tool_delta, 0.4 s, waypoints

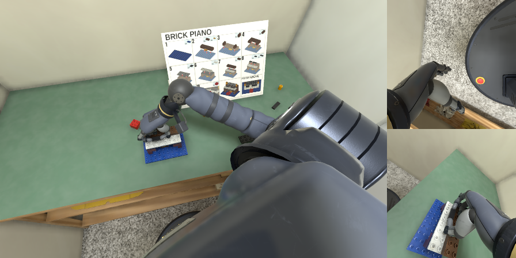R -132 565 308, 1 100 -4, -97 0 -23, 16, tips 17 25 107, 17 67 108, 6 45 63, -10 42 56, -22 42 51. L -185 976 -268, 65 66 -38, 69 -72 -8, 96, tips 15 12 123, 21 -106 124, 4 -106 125, -13 -107 122, -28 -104 102. Base. Head -43 58. Camera 1436, 0 85 53, 100 0 0

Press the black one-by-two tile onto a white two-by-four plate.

R503511504500506498485t500506497i501492497r500499501l500500500 L500500500 B500500500
